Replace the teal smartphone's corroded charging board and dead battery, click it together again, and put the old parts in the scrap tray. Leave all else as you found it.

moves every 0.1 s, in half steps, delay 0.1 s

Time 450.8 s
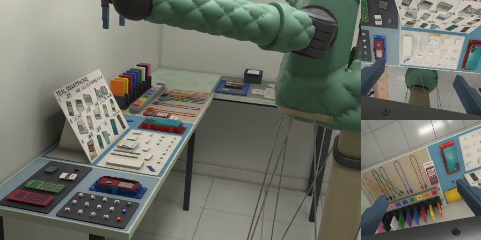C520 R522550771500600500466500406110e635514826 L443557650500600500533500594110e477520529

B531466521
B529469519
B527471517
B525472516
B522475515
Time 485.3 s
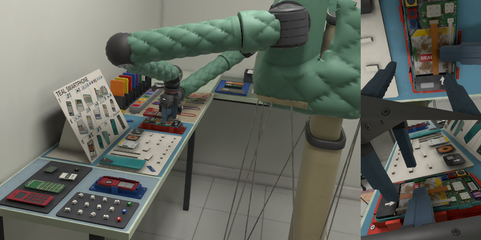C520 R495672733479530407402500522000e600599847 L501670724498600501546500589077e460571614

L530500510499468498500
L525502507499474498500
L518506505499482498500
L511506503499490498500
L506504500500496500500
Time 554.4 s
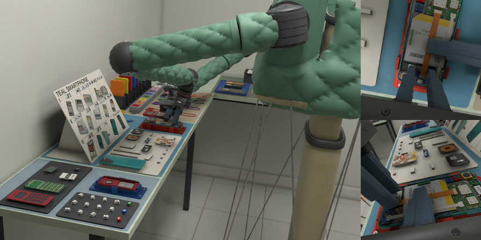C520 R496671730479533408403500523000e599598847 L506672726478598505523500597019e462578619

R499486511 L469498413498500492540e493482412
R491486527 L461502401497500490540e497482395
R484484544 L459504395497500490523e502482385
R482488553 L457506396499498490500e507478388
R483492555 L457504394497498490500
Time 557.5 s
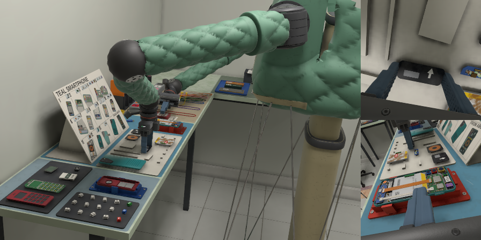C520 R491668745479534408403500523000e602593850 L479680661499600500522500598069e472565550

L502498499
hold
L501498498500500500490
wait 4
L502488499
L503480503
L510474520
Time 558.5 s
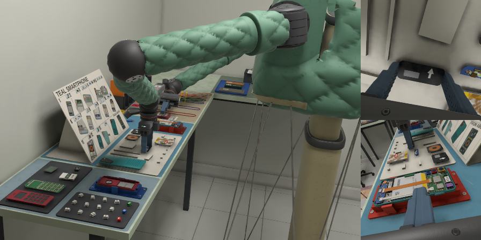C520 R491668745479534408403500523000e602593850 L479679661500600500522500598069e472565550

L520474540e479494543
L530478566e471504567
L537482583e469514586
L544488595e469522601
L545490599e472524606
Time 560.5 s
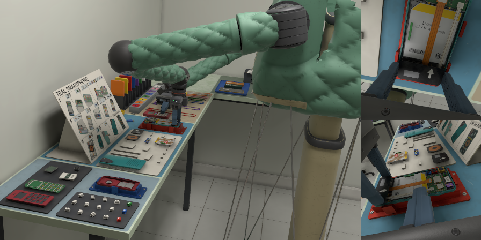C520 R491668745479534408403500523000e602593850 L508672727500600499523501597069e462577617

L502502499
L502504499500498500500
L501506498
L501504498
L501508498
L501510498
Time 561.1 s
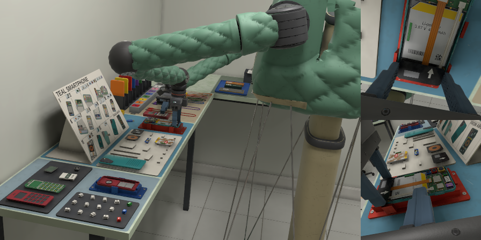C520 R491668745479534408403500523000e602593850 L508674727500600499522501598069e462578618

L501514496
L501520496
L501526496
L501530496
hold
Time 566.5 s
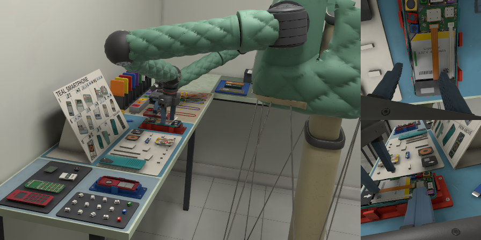C520 R482668746479534408403500523000e595594848 L498671723498600501557501582058e459568612

L475498484503530503500
L468498484503536503500
L466498483502538501500e496478487
L466500483502538501500
L466498483502538501500
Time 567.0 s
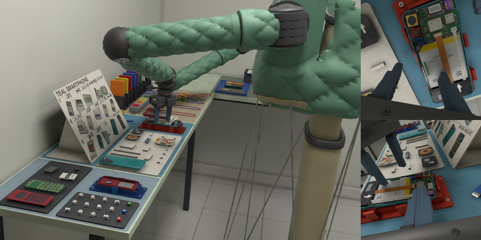C520 R482667745479534408403500523000e595594848 L491671720496600503576501565058e459564608

L466498483502538501500
L463498481502540501500
L466500483502540501500e498484486
L464498483504538501500e499484488
L466498483504538501500
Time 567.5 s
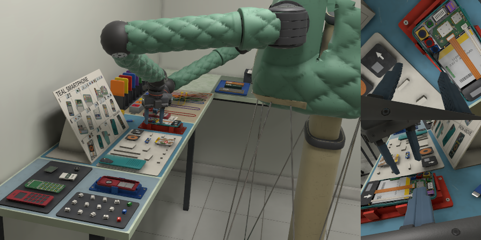C520 R482667745479534408403500523000e595594848 L481672716497600507594500534058e458558603

L465500481502538501500
L465498481502540501500
L464500483504538501500
L466502483504538501500e501494487
L471506486502534499500
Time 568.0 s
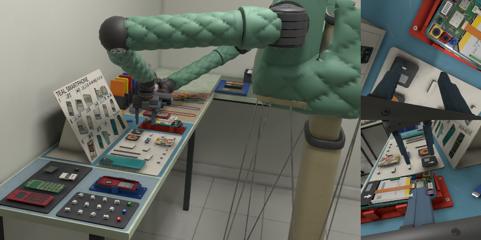C520 R482667746479534408403500523000e595594848 L471672712500599510600500500058e458555597

L476510488502528499500
R501498498 L487516491502518499500
L494516493501510502500
L497512497
hold
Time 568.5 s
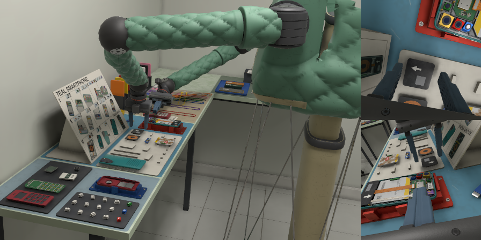C520 R481668745479534408403500523000e595594848 L466676709502599512598500478058e458555595

L501498498
hold
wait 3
L501496496
hold
hold
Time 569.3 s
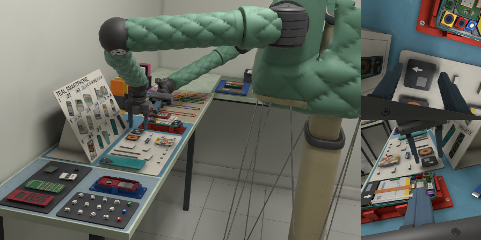C520 R481668745479534408403500523000e595594848 L465676709502599511597501478058e458555595

hold
L504504499502500499500
L504510499501502498500
L502512499
L502510499
L504508499
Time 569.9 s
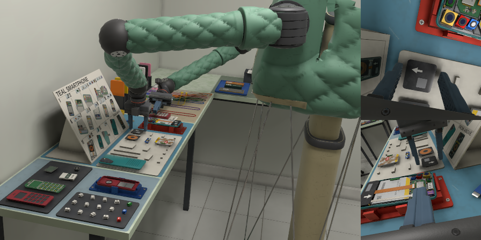C520 R481668745479534408403500523000e595594848 L466678709503599512597500477058e458557595

L503504497
hold
L501498498501500502482
hold
hold
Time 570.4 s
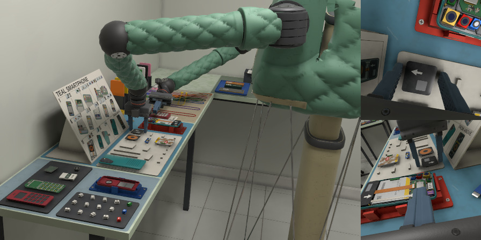C520 R481667745479534408403500523000e595594848 L466680709503599512597500477058e458558595

hold
hold
hold
L501488498
L504478501500500500490e498490507
L510468514e497488518
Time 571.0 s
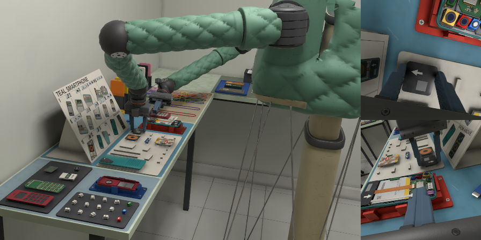C520 R481668745479534408403500523000e595594848 L466678709502599512597500477047e458557595

L517462530e496490530
L528464554e496494557
L538476572499500498500e498504578
L543486585e500516587
L543490583e504520584
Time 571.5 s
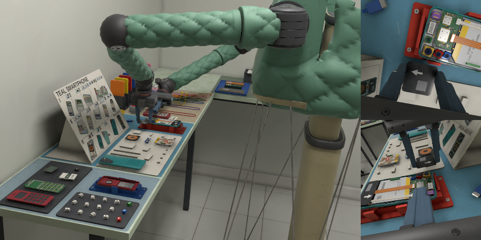C520 R482667746479534408403500523000e595594848 L472671723503599512597499477047e457554605

L539496570e505520576
L528498554e507522558
L521502536e506520542
L512504519e504514530
L506504507502500499500
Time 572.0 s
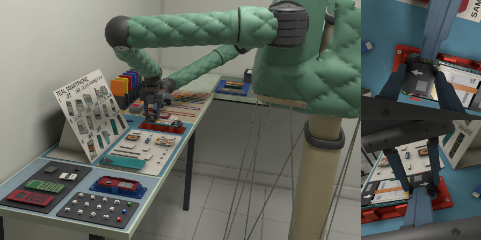C520 R481668745479534408403500522000e595594848 L480672738503599512597499477047e458557622

hold
L501496498
hold
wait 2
L499494490
L494490481
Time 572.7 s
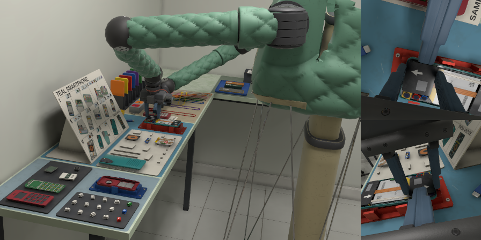C520 R481668745479534408403500523000e595594848 L480672739504599512597499477047e458557622

L485488463
L473490443
L463496421e497496438
L459502410e498494430
L457510410e501500431
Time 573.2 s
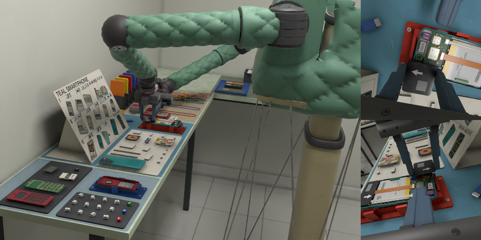C520 R481667745479534408403500523000e595594848 L473671725504599513597499477047e457555610

L463520417498498501500
L475528441
L486532465
L493530483501500502500
L498520494
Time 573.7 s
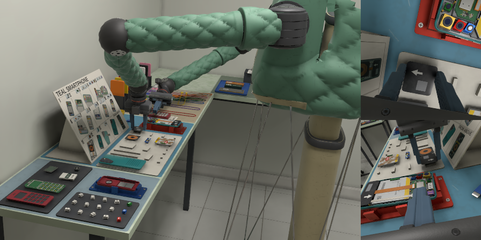C520 R482667745479534408403500523000e595594848 L466678710503599512597499478047e458556596

L501508498
L503500497500500500511
hold
hold
hold
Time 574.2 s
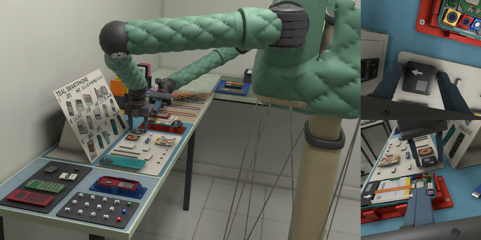C520 R481667745479534408403500522000e595594848 L466680709503599512597500478058e458558595

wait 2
L502488499
L502478499
L508466500500494500500e498484507
L515462502500486500534
L523466506498478501500
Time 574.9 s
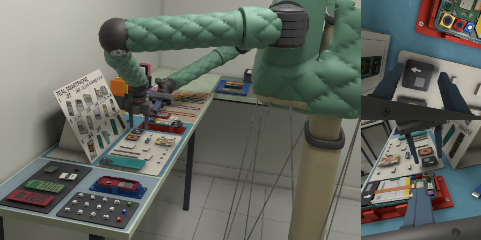C520 R481667745479534408403500523000e595594848 L467675710503599512598500480058e458556595

L531478508498472501500
L539486512498466501500
L541492511498462501500
L541494513496462499500e499512532
L539496512496462499500
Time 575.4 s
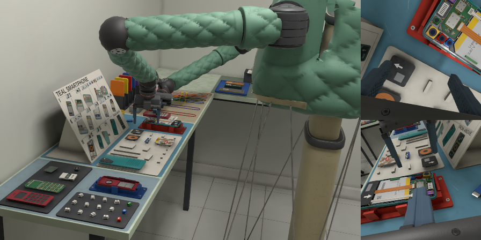C520 R481668745479534408403500523000e595594848 L475671713499599510600500509092e458555597

L541494513498460499500
L543496511498460499500
L539494512498462501500
L541496511498462499500e503524530
L543496512498460499500e503524530
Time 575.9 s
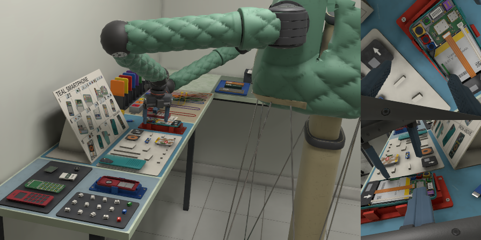C520 R481668745479534408403500523000e595594848 L485670717497600507590500543092e458559603

L541496513498460499500e503522530
L541494513498462499500
L541494511498462499500
L543496511498460499500
L541496511499460496500
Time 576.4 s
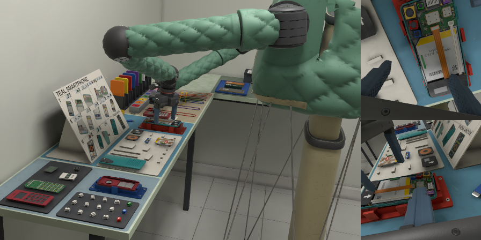C520 R481668745479534408403500523000e595594848 L497670721496600502566501575092e459566610

L539496512499462496500e505524526
L541496511498462499500e506526527
L541496513498462499500e508530527
L539496512499464496500e508530521
L534498509499468498500
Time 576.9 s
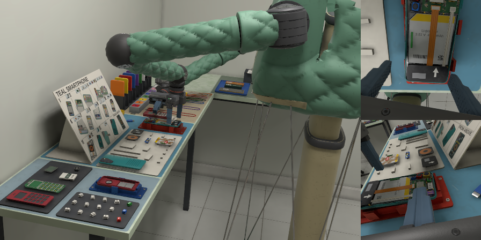C520 R481667745479534408403500523000e595594848 L506669724498600500540501592092e460571615

L527502507499474498500
L520506505499482498500
L513506502502490499500
L506504500
L503500497500498500500
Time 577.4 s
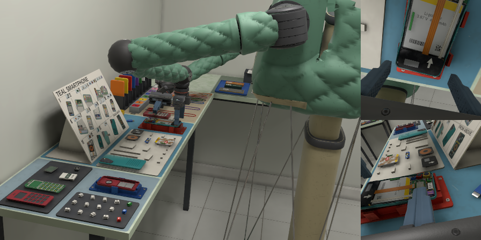C520 R481668745479534408403500523000e595594848 L511671726500600500523500597092e462576617

hold
hold
L499504498
L499510498
L501514498
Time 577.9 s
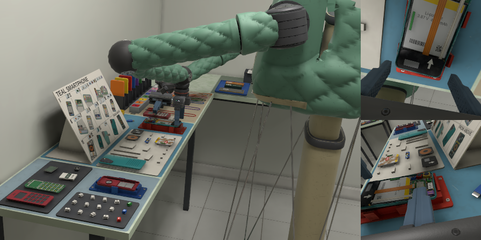C520 R481667745479534408403500523000e595594848 L511672726500600499522501598092e462577617

L504514499
L504510499
L502504499
L502500501
L503498503
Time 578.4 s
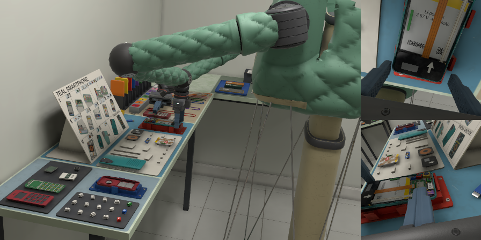C520 R481668745479534408403500523000e595594848 L511675726500600499522501598092e462579618

L503498503
L501496504
L501496504
L503498503
L502498501
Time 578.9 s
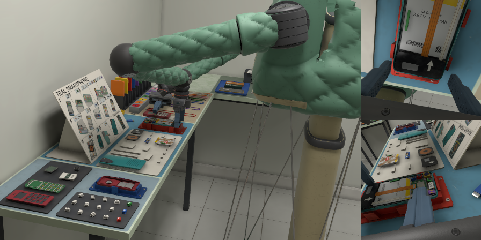C520 R481668745479534408403500523000e595594848 L511675728500600499522501598092e463580619

hold
L502496499
hold
L501498498
hold
L501496496
L500496494
hold
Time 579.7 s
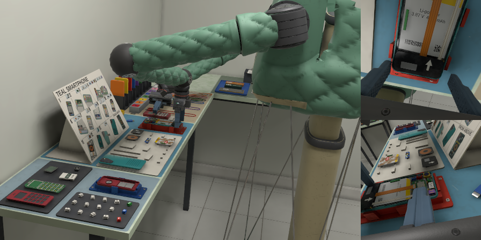C520 R481668745479534408403500523000e595594848 L512675728500600499522501597092e463580619

hold
hold
R508498491 L501488498e497490505
R518500482 L499480498
R533502470 L491474496
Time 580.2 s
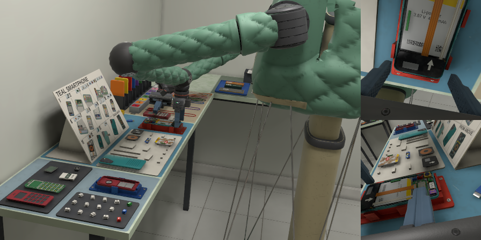C520 R482668745479534408403500523000e595594848 L511674727500600500522501597092e462579619

R546504458 L486476496500500500485
R551506452501498502500 L484488496
R549508454 L489502497
R538510466 L495506497
R523512479
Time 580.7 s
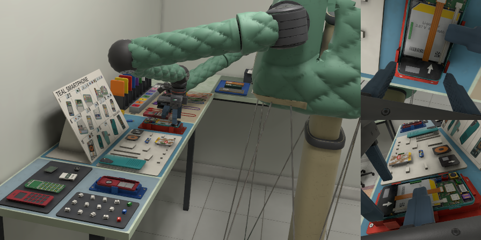C520 R494670734479534408402499522000e599596848 L508671727500600499522501597077e462576617

R509512489
R505516494
R501518498
R504526499e489516491
R504528499e488512493
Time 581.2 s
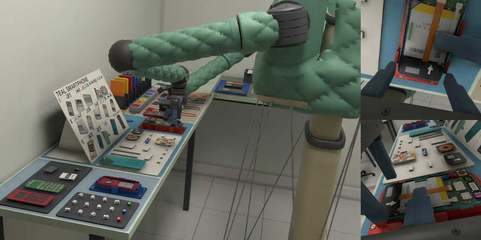C520 R495672732479532407402499521000e600598847 L508671727500600499522501597077e462576617

hold
hold
hold
hold
hold
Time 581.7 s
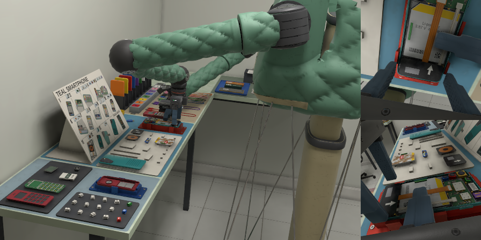C520 R495672733479530407402499522000e600599846 L508672727500600499522501598077e462577618

L501502498
L499508498
L499510498
L502508499
L502504499
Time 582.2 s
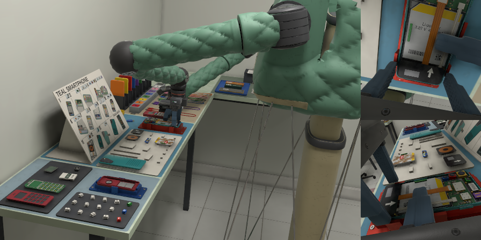C520 R495672733479530407402499522000e600600846 L508674727500600499522501598077e462578618

L501502498
hold
L501498498502500499485
hold
hold
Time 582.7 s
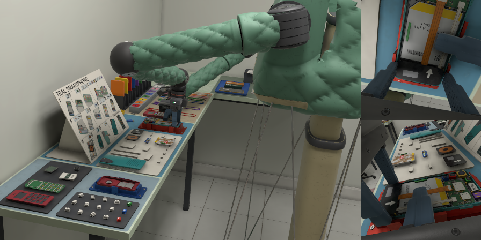C520 R495672733479530407402499522000e600599846 L508674727500600500522500597069e462578618

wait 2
L501496498
L501494498502500499490
hold
L501492498504500499500
L501490498
L501490498504500499500
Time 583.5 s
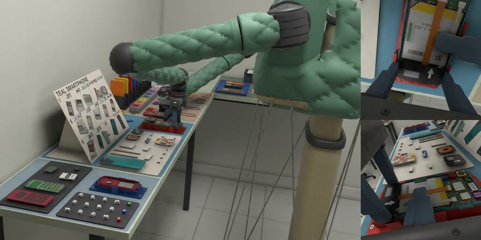C520 R495672733479530407402499522000e600599846 L508674727500600501522499598069e462579617

L500492500504500499500
L500492500
L500490500
L501490498
L501492498
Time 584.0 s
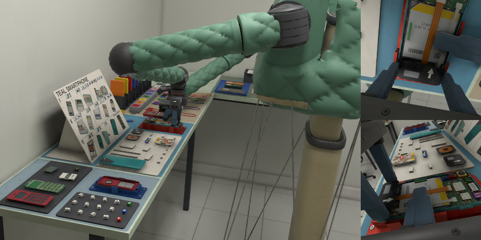C520 R495672733479530407402499522000e600599846 L508672727501600503522497597069e462578615

hold
hold
hold
L501500498498500501500
L501502498496500501500e501496516
L499504498494500502500e500494521
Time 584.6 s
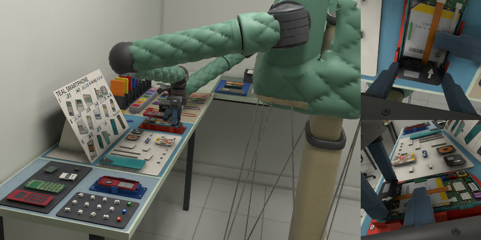C520 R495672733479530407402499522000e600599846 L508672727501600502522498597069e462578615

L500504500494500502500
hold
hold
hold
L501502496
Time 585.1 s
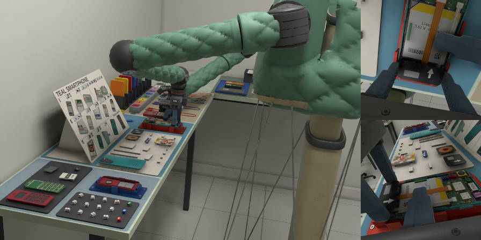C520 R495672733479530407402499522000e600599846 L508673727500600499522501598069e462577618

L501506496
L499506498
L500506500
L501510498
L501514498
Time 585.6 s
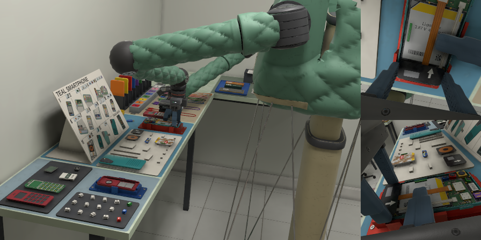C520 R495672733479530407402499522000e600599846 L508674727500600499522501598069e462578618

L501522496
L501528496
L501534496
L501540496
L501542496
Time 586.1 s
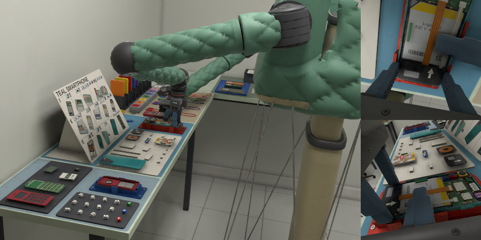C520 R495672732479530407402499522000e600599846 L508674727500600500522500598069e462579617

L501540496
L501530496
L501520496
L501512498e500500508
L501506498498500499516e500498508
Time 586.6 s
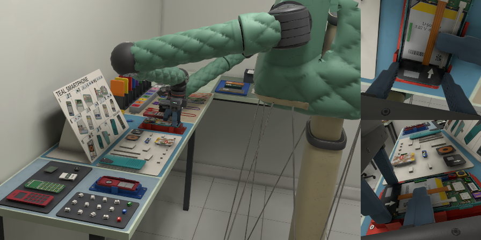C520 R495672733479530407402499522000e600600846 L508674727500600500522500598069e462579617

L501504498
hold
hold
hold
hold
L501492498
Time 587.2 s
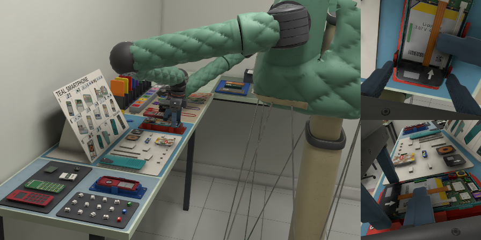C520 R495672733479530407402499522000e600599846 L508675727500600499522501598084e462578618

L501482498
L499478498500502500500
L498480499501506502500
L493484498501514502500
L489488499501520502500
